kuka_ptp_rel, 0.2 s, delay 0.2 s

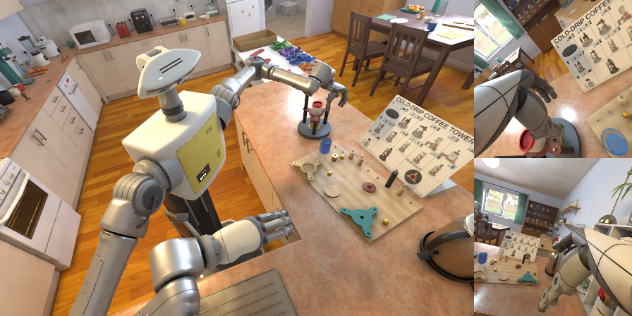R joints 11 70 10 138 -88 45 -157, 410 -167 417, 18 61 -77, 74 43 52, 104, tips 9 -10 133, 25 112 135, 7 113 135, -11 113 131. L joints -23 83 17 120 46 -77 76, 456 654 256, 0 2 -100, -65 -76 -2, 54, tips 13 -15 134, 26 -86 135, 6 -86 135, -11 -43 71. Torso joints 881. Base. Camera 529 -396 927, -40 58 -71, 88 45 -13

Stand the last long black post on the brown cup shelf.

L: PTP_REL {A1 14.53, A2 -2.85, A3 -13.14, A4 -2.29, A5 -1.92, A6 -2.66, A7 0.17}
L: GRIP(54.0)
